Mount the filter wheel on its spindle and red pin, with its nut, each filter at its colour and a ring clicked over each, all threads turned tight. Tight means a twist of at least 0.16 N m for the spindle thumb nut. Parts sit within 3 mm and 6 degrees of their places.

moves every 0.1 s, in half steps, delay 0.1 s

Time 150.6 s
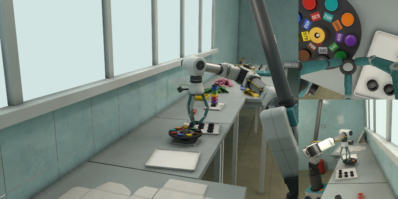C512 R557609643500600500550500587027t500480698i516510699m483510699e631557690

R495510481
hold
R501500496499500502500
hold
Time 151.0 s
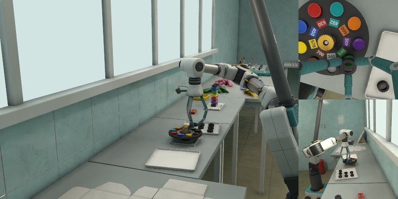C512 R555610640500600500555500584027t500480698i516510699m483510699e627556689

hold
R497506501
R495514502
R497518503
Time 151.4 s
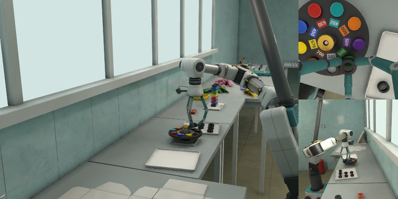C512 R555611640500600500554500584027t500480698i516510699m483510699e627557689

R497516501
R500514500
R499512497
R501508498
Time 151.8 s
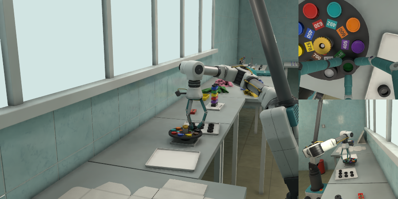C512 R555614641500600500554500584027t500480698i516510699m483510699e627558689

R501504496
hold
hold
hold
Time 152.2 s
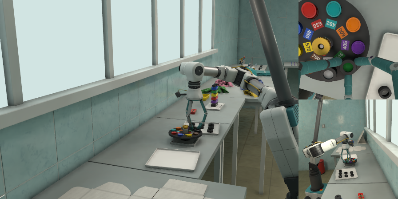C512 R555615640500600500554500584027t500480698i516510699m483510699e627559689

R502500494
R505500491
hold
Rt500511498i486491495m515490495
Rt500504499i495497498m505497498
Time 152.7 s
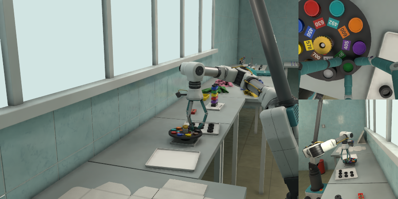C512 R555615640500600500555500584027t500480698i516510699m483510699e627559689

Rt500499500i501500500m499500500
Ri501501500m499501500
R501498498t500498500i501501500m499501500
R501496498i501501500m499501500
R501492498
R501484496e503488497
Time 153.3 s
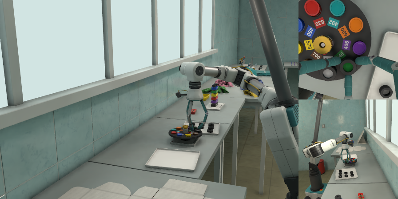C512 R555615640500600500554500584032t500477699i519511699m481511699e627559689

R501476496t500501501i499499501m501499501e503486497
R500476496t500506501i497498501m506496501
R500480496t500504500i496497500m503498500
Rt500505500i495497500m505497500
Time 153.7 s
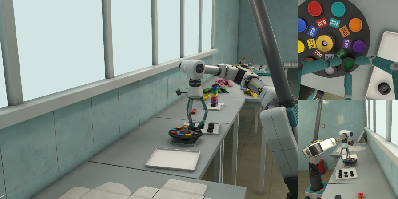C512 R555613640500600500554500584030t500479699i518511700m482511700e627557689

R501494496i497498499m503498499
Rt500507498i492495497m509495497
Rt500501500i499499500m501500500
Rt500505498i493496498m506496498
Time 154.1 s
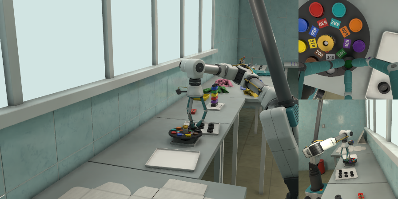C512 R555611640500600500554500584016t500485699i512507699m488507698e627556689

Rt500499502i502501502m497502502
Rt500503499i496498499m504497499
Rt500498502i504502502m496502502
R501498498
R501500498t500498501
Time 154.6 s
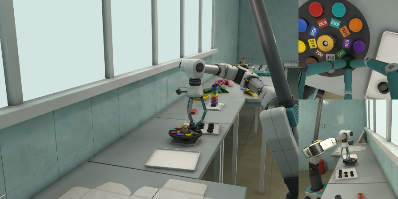C512 R555612640500600500554500584009t500488699i509505698m491505698e627556689

R501508498t500499500
R501514498t500498500i502501500m499501500
R501520498t500496500i504502500m496502500
R501526498i505503500m496503500
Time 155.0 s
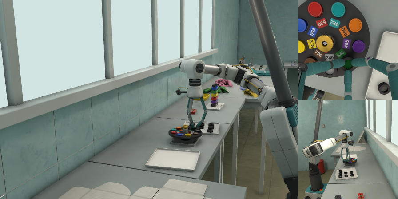C512 R555612640500600500555500584016t500485700i512507699m488507699e627557689

R501530498t500497500m495503501
R499534497t500498500i505503502m494503502
Rt500498500i506503503m493503503
R500530500i506504505m492504505
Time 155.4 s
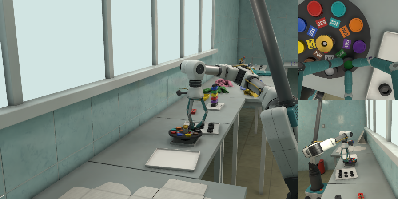C512 R555613640499600500555500584019t500482700i513508696m488507696e627557689

Rt500505498i501501502m498500502
Rt500510497i495497500m504497500
Rt500508498i496498501m503498501
R500524500
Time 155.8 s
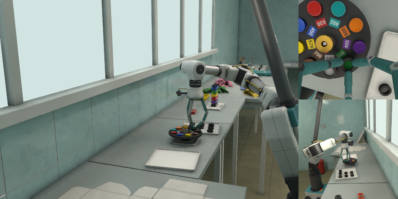C512 R555614640499600500555500584019t500483699i513507696m488507696e627558689

R501500498i496498501m504498501
R503476499t500507498i494497500m505497500
R509462505t500507498i493496499m507496499
R522454515500498500500t500506498
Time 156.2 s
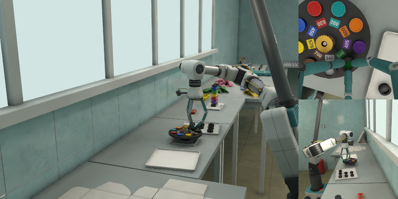C512 R555613640500600500554500584012t500486698i510506696m491506696e627558689

R549470540500482500500t500498501i502501501m498501501
R569496566500464500500t500487502i511507503m488507503e594522524
R588520584500442500500t500482503i517510504m483510504
R593536586500430500500t500485502m486508503
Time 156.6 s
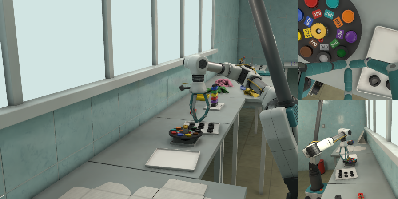C512 R561608646500600500547500588012t500487698i510506697m490506697e635558691

R585548578501432498500
R570556568503442499500
R547550544503464499500
R527540524
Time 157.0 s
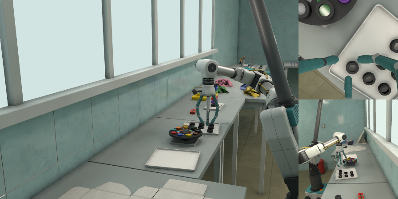C512 R576616660500600500510500599042t500472700i523514699m476514700e655566694

R510522508501494498500
R504510501
hold
hold
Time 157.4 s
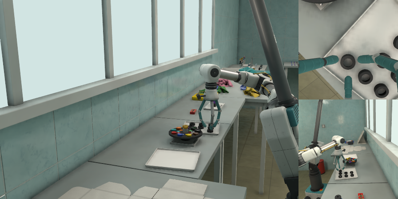C512 R580621664500600500502500600043t500472700i524514699m476514700e660570694

hold
R500508496
R500518496
R500524496
R500522496t500503500i498499500m502498500
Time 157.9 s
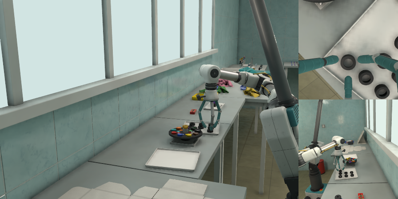C512 R580622664500600500502500600043t500472700i524514699m476514700e660570694

R500516496t500505500i496498500m504497500
R500510496t500505500m504497500
R501504498t500505500i496498500m505498500
R501502498t500505500i496498500m505498500
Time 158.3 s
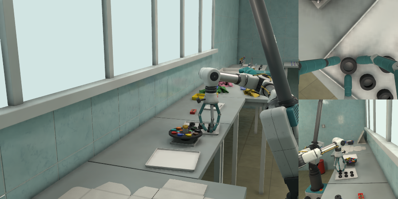C512 R580626663500600500502500600034t500477700i520512699m480511700e660571694

Rt500505500i496497500m505498500
Rt500502499i497498499m504498499
Rt500508497i489493496m512493496
Rt500514495i481489493m519489493
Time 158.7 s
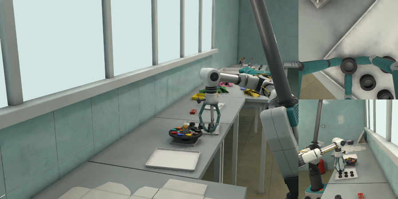C512 R580626664500600500502500600029t500480700i519511700m482510700e661572694

Rt500516495i479488492m521488492
R500496496m521488492
R494486493i479489492
R485472488e487482499
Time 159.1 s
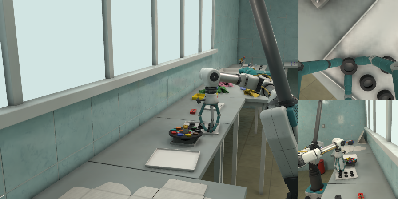C512 R580626664500600500502500600027t500481699i518510699m483510699e660572694

R464452477500498500500e460470499
R441438464500496500500e426464497
R420432452500492500500e403464495
R408434445500490500500e389460487
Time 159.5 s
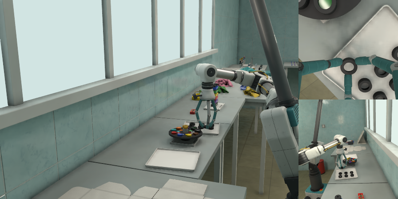C512 R573619660500600500501500600027t500481699i518510699m483510699e654567694

R403438441502488501500
R403448441502488501500
R408468445502490501500
R418486453499494502500
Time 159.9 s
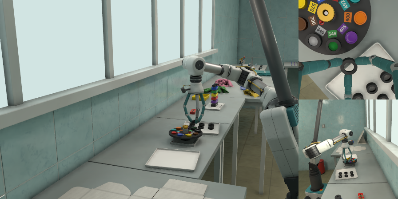C512 R558610651501600500495500600027t500481699i518510699m483510699e633560691

R445504466499496502500
R469516479
R490514492i479489492m522489491
hold
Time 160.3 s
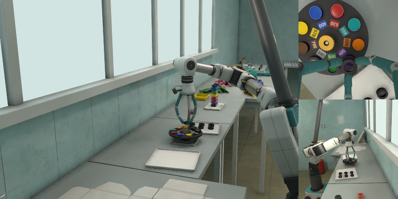C512 R547609645501600500491500600027t500481699i518510699m483510699e621558687

hold
R501498496
hold
R501500496
R499506497
R498514499
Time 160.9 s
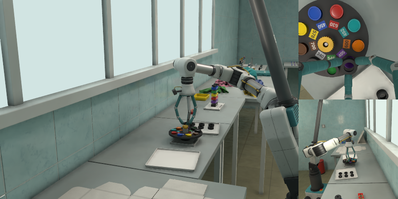C512 R546610645500600500491500600027t500481699i518510699m483510699e621559688

R498518499
R501518498
R501514498
R501510498
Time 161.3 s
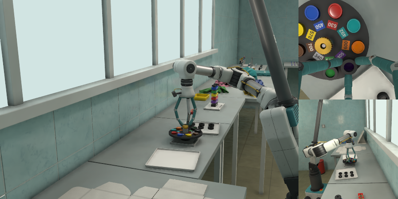C512 R546613645500600500491500600027t500481699i518510699m483510699e621560688

R501506498i478490492
R501504496
hold
hold
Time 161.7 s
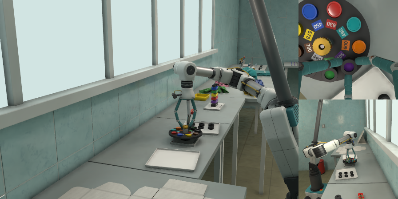C512 R546615645500600500491500600027t500482699i518511699m483510699e622561688

hold
Rt500507498i489495496m511495496
Rt500500501i500500501m500500501
Rt500499500i501500500m499500500
Rt500498500i501501500m499500500
Rt500498499i501501499m499501499
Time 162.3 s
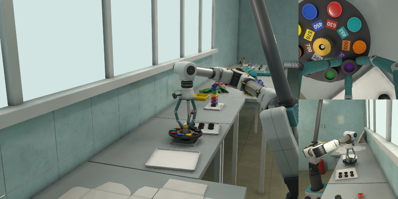C512 R546615645500600500491500600030t500480699i519512700m482511700e622561688

Rt500497500i502501500m498501500
Rt500498500i502501500
Ri502501500m498501500
Ri502501500m498501500
Rm498501500
R501496498i500500501
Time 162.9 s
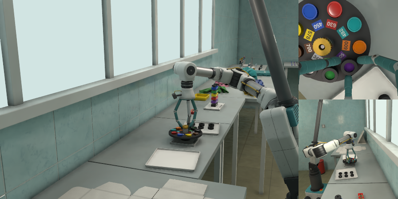C512 R546615645500600500491500600036t500477699i522513699m479512699e622561688

R501494498
R501488498m501500500e503492499
R501480498t500499500m500500501
R498476499t500504501i495496500m504498501
R501478498t500509501i491494500m508495501
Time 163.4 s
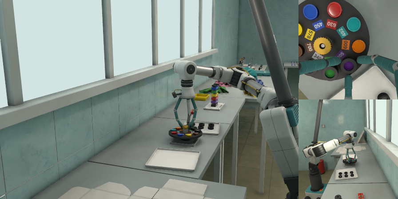C512 R546614645500600500491500600036t500477699i522513700m479513699e622560688

R499486497t500502499i495497498m505497498
Rt500509497i488493496m512492496
Rt500501500i499500500m501499500
R501498498t500507500i493496499m507496499
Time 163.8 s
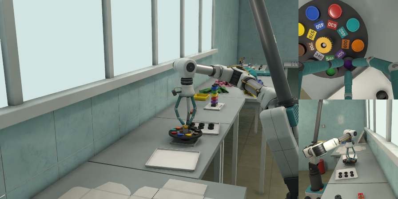C512 R546611645500600500491500600019t500483698i513508698m487508698e622558688

Rt500509497i489494496m511494496
Rt500499500i500500501m501500500
Rt500495502i506503503m494504503
Ri507504503
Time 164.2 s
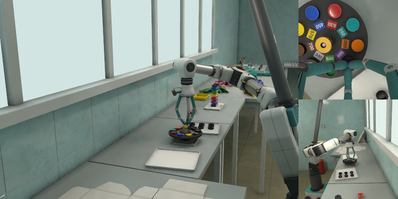C512 R546612646500600500491500600005t500489698i507504698m493504697e622558688

hold
R501500496
R501504496
R501512496
R501518498t500496500i504502500m496502500
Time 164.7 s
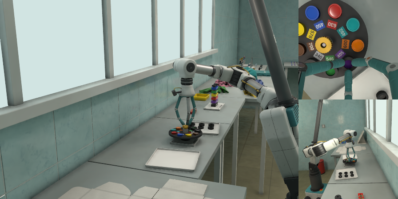C512 R546612645500600500491500600016t500486699i512507700m488507700e622559688

R499524497
R499530497i505503501m495502501
R499532497m494503502
R501534498i506503503m494503503
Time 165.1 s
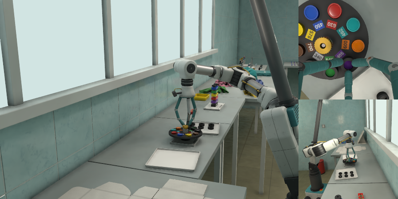C512 R546613645499600501491499600019t500482699i512508697m487508697e622559688

Ri507503504m493502504
Rt500503499i502500502m498500502
Rt500508498i496496500m504496500
Rt500511496i491494498m509494498
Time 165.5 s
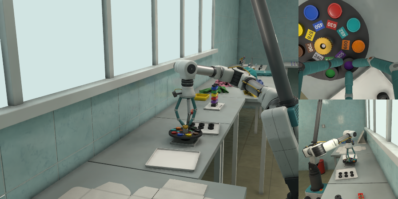C512 R546613645499600501491499600019t500482699i513508697m488509696e622560688

Rt500505499i496497501m503497501
R501514498t500505499i495497501m504497501
R503486499i495495501m501499501
R503468503t500505499i493494500m503498499
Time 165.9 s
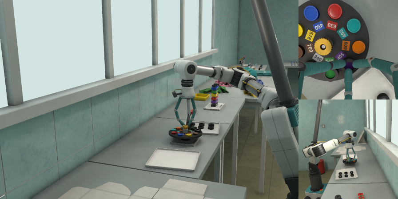C512 R546614645499600500491499600012t500487697i512509695m492505696e622560688

R507458509
R514460531500504500500t500502499i498498499m500500499
R521476562500508500500t500492501i507504501m492504502e542498512
R526494592500516500500t500483503i515509504m485509504e559508519
